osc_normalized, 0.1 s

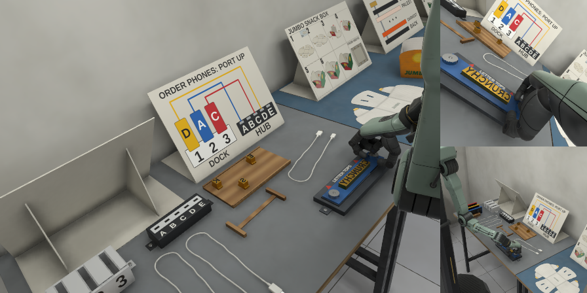R 207 -485 26, 3 -1 -100, 95 -30 3, 16, tips 23 32 129, 23 82 131, 8 52 89, -14 49 80. Base. Camera 115 357 660, 48 -68 -56, -86 -49 -14

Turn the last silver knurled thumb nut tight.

[-0.023, -0.056, 0.001, 0.000, 0.000, 0.000, 0.72, -0.008, -0.006, 0.000, 0.000, 0.000, 0.000, 0.000, 0.000, 0.000, 0.000, 0.000, 0.000, 0.000, 0.000, 0.000]
